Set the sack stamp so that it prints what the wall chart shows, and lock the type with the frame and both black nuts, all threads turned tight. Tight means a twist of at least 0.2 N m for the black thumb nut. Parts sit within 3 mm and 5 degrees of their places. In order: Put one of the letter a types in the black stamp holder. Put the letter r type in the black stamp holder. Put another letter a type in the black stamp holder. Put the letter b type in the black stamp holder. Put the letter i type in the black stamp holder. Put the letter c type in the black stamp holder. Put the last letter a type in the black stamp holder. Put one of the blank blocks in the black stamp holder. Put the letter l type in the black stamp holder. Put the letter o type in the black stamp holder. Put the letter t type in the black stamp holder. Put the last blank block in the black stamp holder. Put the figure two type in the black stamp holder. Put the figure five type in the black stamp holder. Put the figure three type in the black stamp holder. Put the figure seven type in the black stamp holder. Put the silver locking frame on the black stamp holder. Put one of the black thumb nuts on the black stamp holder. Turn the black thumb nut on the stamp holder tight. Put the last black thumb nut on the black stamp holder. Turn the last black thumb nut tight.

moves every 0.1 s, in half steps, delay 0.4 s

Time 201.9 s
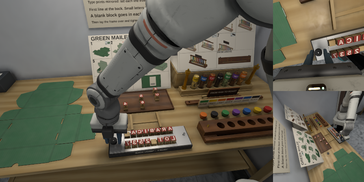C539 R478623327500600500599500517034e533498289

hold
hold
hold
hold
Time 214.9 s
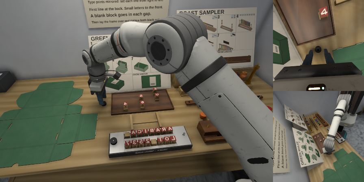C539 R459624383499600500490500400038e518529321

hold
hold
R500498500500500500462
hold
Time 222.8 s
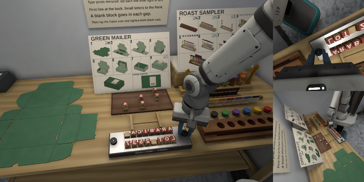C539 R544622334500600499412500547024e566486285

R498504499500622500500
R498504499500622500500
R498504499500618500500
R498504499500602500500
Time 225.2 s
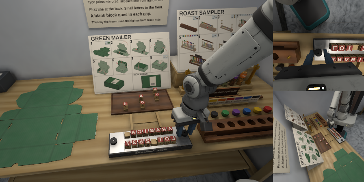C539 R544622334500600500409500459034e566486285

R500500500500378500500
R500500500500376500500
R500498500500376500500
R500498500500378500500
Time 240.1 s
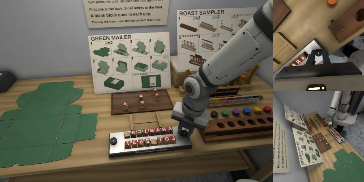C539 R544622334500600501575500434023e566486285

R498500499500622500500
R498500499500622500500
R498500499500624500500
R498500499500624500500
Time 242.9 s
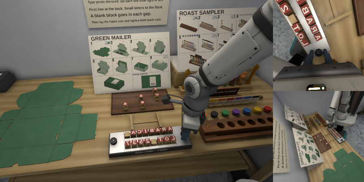C539 R544623334499600500503500600034e566487286

R500500500500382500500
R500500500500382500500
R500500500500382500500
R500500500500382500500
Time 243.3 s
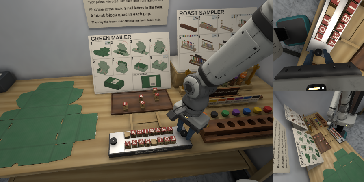C539 R544623334500600499426500568034e566487285

R500500500500382500500
R500500500500382500500
R500500500500382500500
R500500500500382500500
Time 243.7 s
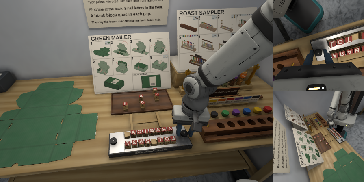C539 R544623334500600500401500488034e565487286

R500498500500382500500
R502498501501380498500
R502500501501380498500
R500500500500382500500
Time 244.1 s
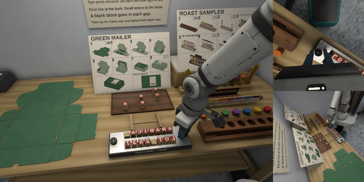C539 R544623334500600500444500417034e565487286

R500500500500382500500
R500500500500386500466
R500500500500402500500
R500500500500422500500
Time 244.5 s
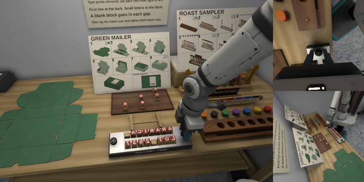C539 R544623334501600501527500404034e566487285

R500498500500456500500
R500498500500484500500
hold
hold
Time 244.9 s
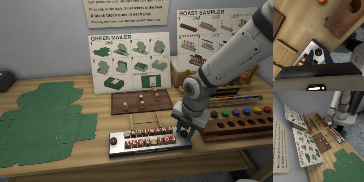C539 R544623334500600501586500449027e566487285

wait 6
R500498500500530500500
R500498500500562500500
R500498500500590500500
R500498500500608500500
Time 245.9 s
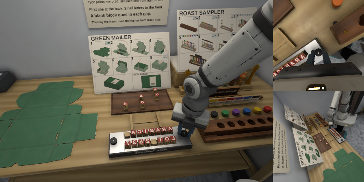C539 R544623334500600501592500460025e566487285

R500498500500618500500
R500498500500620500500
R500498500500620500500
R500498500500620500500
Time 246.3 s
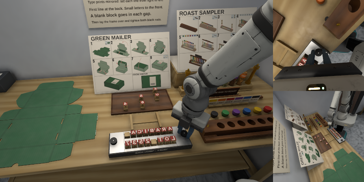C539 R544623334500600501562500422025e566487285

R500498500500620500500
R500498500500616500500
R500498500500600500500
R500498500500584500500
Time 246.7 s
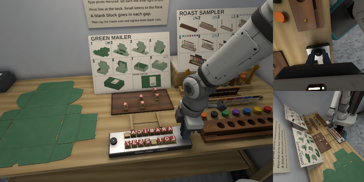C539 R544623334501600500480500402025e565487286

R500498500500576500500
R500498500500572500500
R498498499500572500500
R498496499500572500500
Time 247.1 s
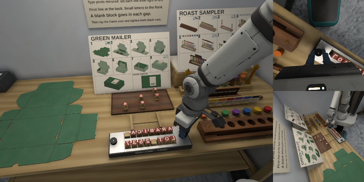C539 R544623334500600500417500444025e565487286

R498498499500572500500
R498498499500572500500
R498498499500572500500
R498498499500570500500
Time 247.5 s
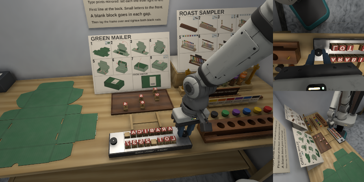C539 R544623334500600499400500494025e566487286

R498498499500554500500
R500498500500536500500
R500498500500526500500
R500498500500524500500
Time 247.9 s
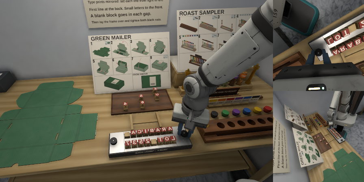C539 R544623334500600499410500544025e566487286

R500498500500524500500
R500500500500496500500
R500500500500488500500
hold
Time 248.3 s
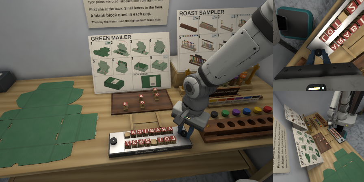C539 R544623334500600499425500566023e566487286

hold
hold
R500500500500510500500
R500500500500520500500
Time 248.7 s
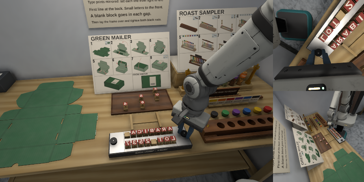C539 R544623334500600499425500567023e566487286

R500500500500518500500
hold
hold
hold
hold
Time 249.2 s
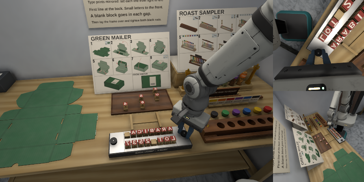C539 R544623334500600499431500572023e566487286

hold
R500502500
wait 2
R500502500500514500500
R500502500500524500500
hold
R500502500500508500500
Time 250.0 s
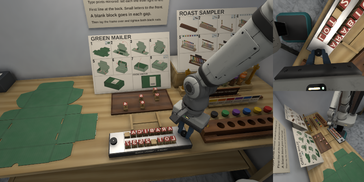C539 R544623334500600499432500573023e566487286

hold
hold
R500502500500504500511
hold
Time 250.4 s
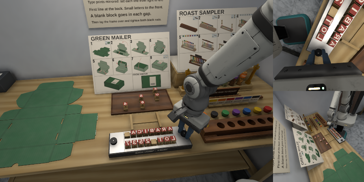C539 R544623334499600499439500579023e566487286

hold
hold
R500492500
R500480500
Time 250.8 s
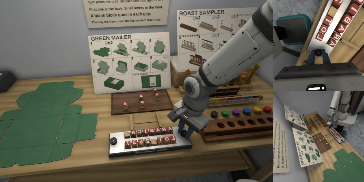C539 R544623334499600500440500580030e566487286

R500460500
R501436498
R500416500500500500540
R500406500500500500540
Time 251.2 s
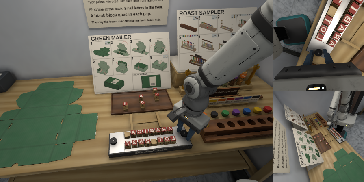C539 R544622334499600499441500580034e566486284

R500406500500500500540
R501410498500500500540
R500424500501500498540
R500448500501500498540
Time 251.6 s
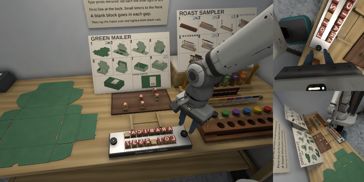C539 R544608334499600500441500580038e572483270

R500472500500500500540
R500490500500500500532
hold
hold
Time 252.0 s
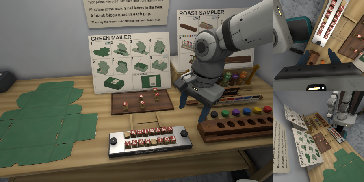C539 R544590334500600501441499580074e577483260

hold
hold
hold
hold
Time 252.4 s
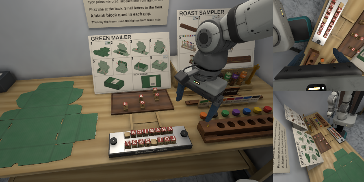C539 R544588334500600501441499580109e578483259

hold
hold
hold
hold
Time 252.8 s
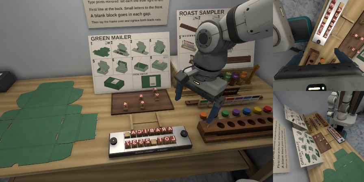C539 R544588334500600501441499580110e578483259

hold
hold
hold
hold
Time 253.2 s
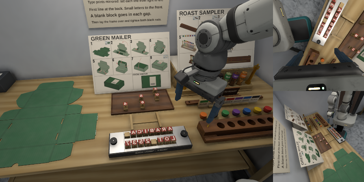C539 R544588334500600501441499580110e578483259

done
